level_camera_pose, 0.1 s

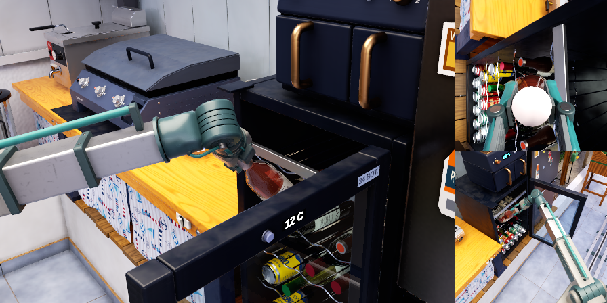R 7 457 987, 17 64 75, 59 -67 44, 31. Base. Camera 981, -2 41 91, 100 5 0
R502614497517564575559433544031 B500500500

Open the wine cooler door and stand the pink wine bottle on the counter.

R502613497519562576557430543000
